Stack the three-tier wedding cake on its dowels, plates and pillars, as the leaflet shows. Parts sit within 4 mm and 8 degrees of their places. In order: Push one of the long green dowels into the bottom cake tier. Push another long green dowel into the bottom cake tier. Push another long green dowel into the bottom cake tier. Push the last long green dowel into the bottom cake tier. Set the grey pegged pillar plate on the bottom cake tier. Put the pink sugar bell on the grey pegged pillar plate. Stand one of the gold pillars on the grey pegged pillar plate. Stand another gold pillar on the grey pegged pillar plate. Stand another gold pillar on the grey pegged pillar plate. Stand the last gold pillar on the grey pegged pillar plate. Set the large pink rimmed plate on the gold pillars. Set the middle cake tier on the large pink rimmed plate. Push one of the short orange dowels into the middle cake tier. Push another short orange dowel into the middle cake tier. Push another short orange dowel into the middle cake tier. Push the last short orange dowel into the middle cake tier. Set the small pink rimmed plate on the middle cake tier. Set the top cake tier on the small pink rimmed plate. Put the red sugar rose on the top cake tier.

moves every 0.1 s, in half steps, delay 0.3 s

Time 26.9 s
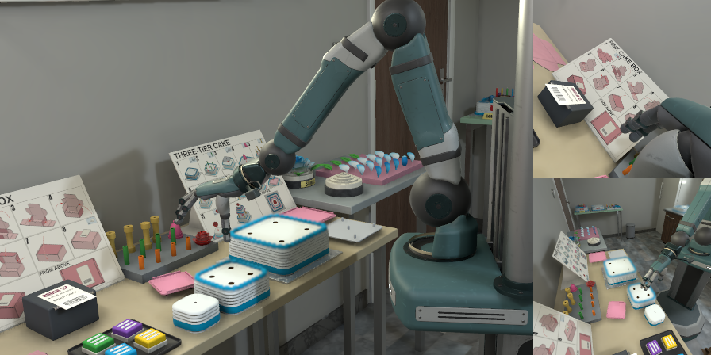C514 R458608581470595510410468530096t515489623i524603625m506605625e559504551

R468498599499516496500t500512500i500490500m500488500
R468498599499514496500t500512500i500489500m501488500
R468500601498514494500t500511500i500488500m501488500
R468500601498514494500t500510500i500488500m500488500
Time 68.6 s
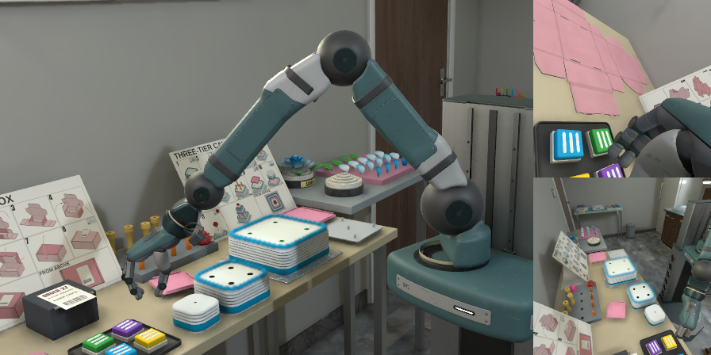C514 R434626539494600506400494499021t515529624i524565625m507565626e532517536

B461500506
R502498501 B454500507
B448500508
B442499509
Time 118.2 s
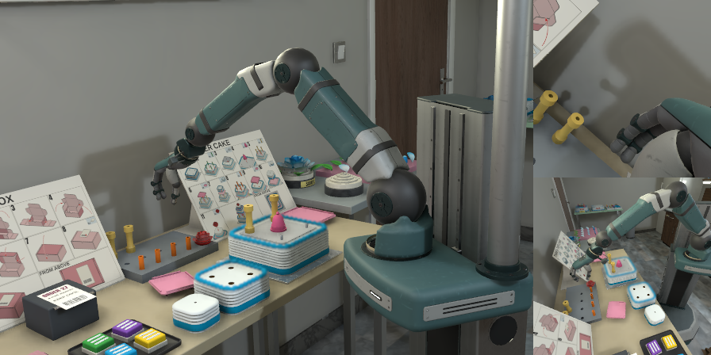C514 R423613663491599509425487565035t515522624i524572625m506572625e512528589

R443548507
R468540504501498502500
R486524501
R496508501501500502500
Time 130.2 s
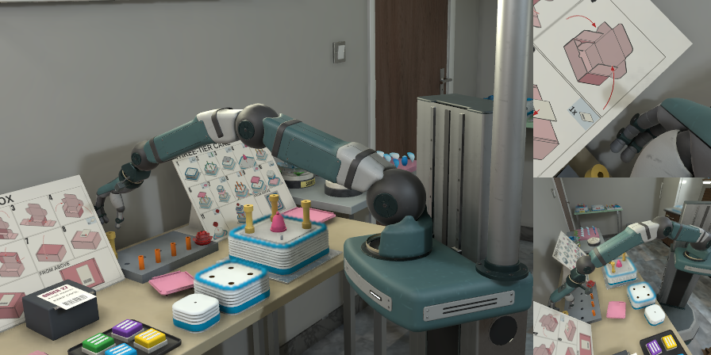C514 R388626654488599508417486554036t515522624i524572625m506573626e492555591

R495550506
R498554501
R500548500
R500538500t500505500i500496500m500494500
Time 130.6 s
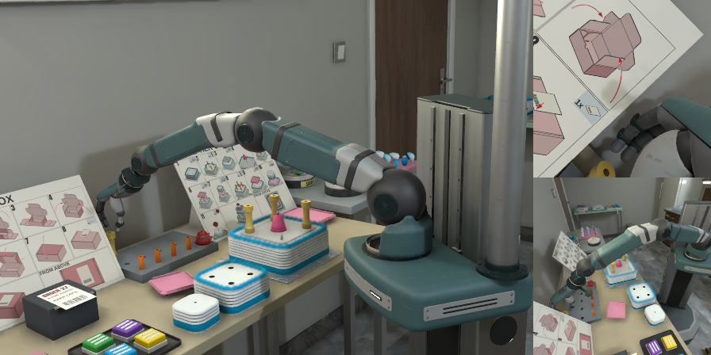C514 R387630654489599508417486554036t515522624i524572625m506573626e491558591

R500524500
R500510500t500505500i500496500m500494500
Rt500505500i500496500m500494500
Rt500504500i500496500m500494500
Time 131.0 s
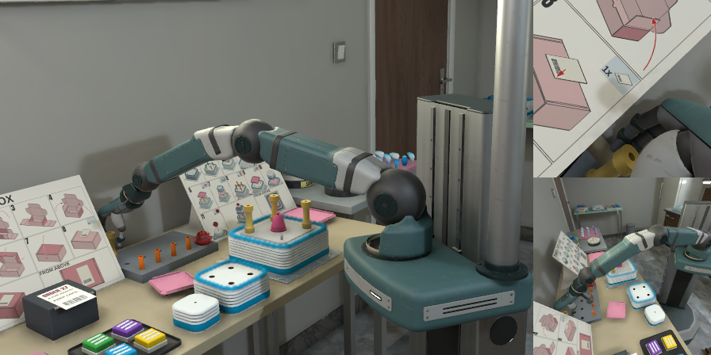C514 R387641654489599508417486554034t515523624i524571625m506572626e489564592

Rt500504500i500496500m500494500
R500500500t500504500i500495500m500494500
Rt500505500i500495500m500494500
Rt500505500i500495500m500494499
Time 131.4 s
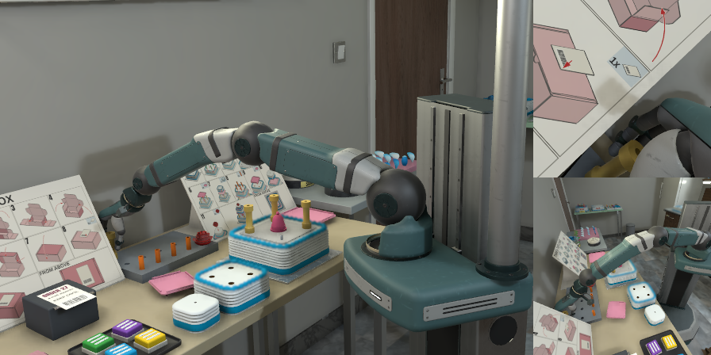C514 R387642654488599508417486554021t515529624i524566625m506563626e489565593

Rt500500499i500495500m500499499
Rt500499499i500495500
R500498500t500504499i500499500m500497499
R500480500t500508499m500496499
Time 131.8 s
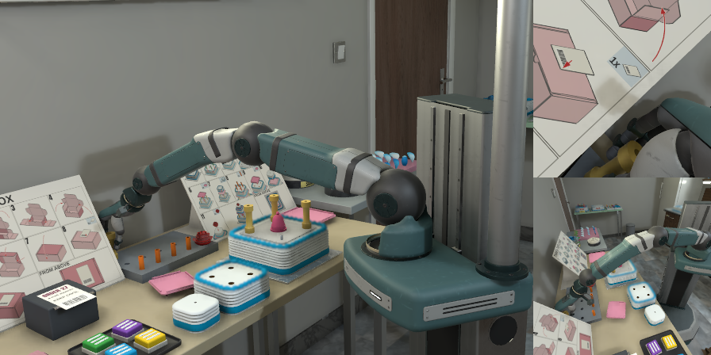C514 R387642654488599508417486554012t515533625i524561625m506558626e489565593

R502456499i499501499
R502428499i499499499
R502408499t500505499
R507400500
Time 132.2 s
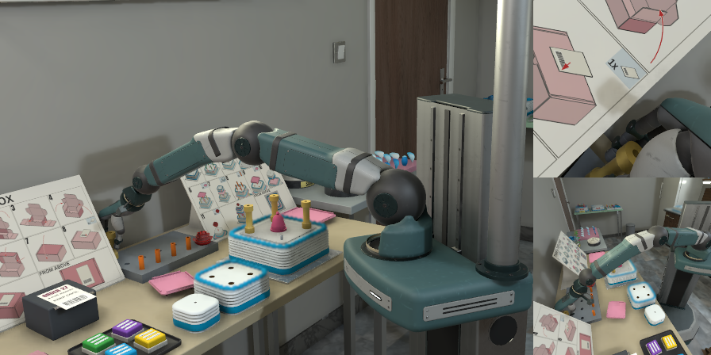C514 R387641654489599508417486554011t515532625i524559626m506557626e489564592

R518400497500502500500
R544414492
R572432489500504500500
R592454487500506500500
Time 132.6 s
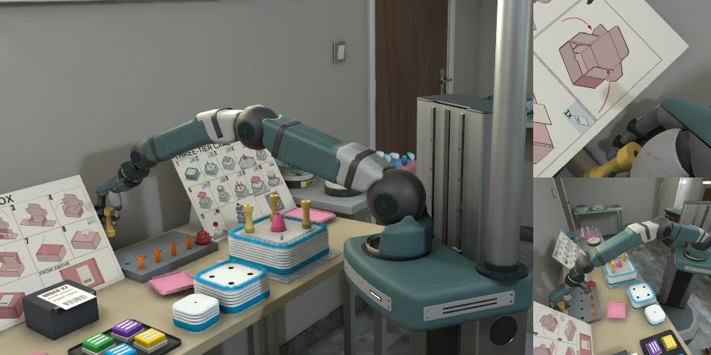C514 R388622654488599508417486554011t515533625i524560625m507557626e492554591

R600474484499508498500
R603490484499508498500
R605498484499508498500
R605500484499508498500
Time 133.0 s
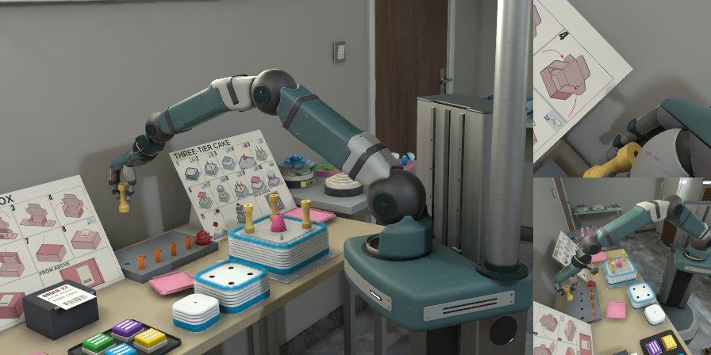C514 R405606652488599509419485557011t515533625i524560625m507557626e507529584

R605500484499508498500
R605502484499510498500
R607502486499510498500
R607502486499510498500
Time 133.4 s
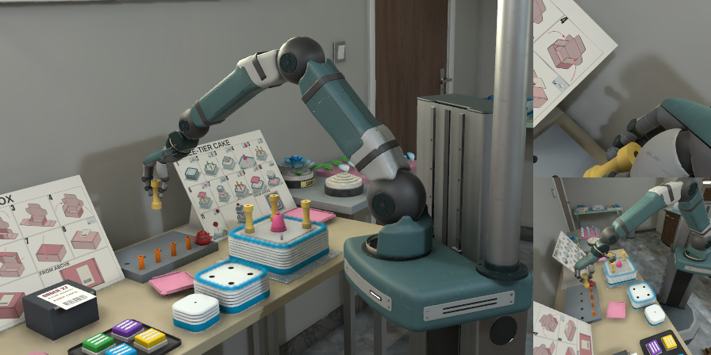C514 R424605648488599509423485561011t515533625i524560625m507557626e517519580

R607500486499512498500
R607500486499512498500
R607500486499514498500
R607502486499514498500
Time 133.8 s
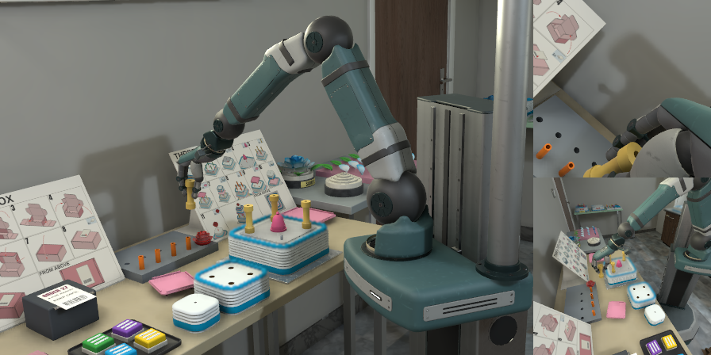C514 R447606645489599510427485567011t515533625i524560625m507557626e531510573

R607502486499514498500
R603502488499516498500
R597506490499516498500
R583524491499514498500
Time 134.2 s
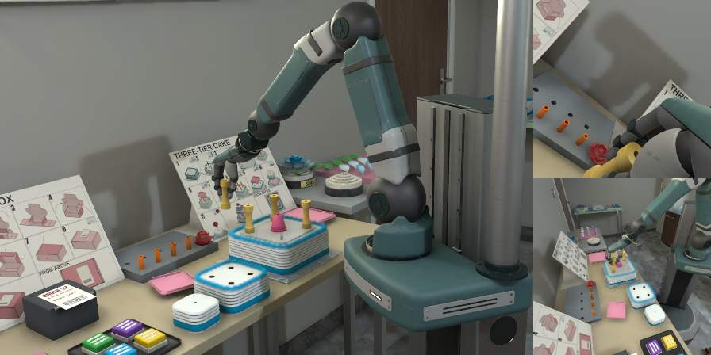C514 R473606640490599511436486575011t515533625i524560625m507557626e547503562

R565540494500512497500
R553552498500510497500
R545558497500508500500
R538550497500508500500
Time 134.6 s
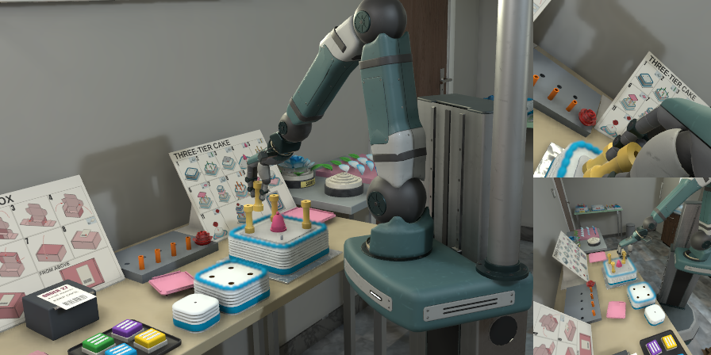C514 R491608637491599511444486581011t515533625i524560625m507557626e552502556

R529538499500506500500
R516520501
hold
R502500499
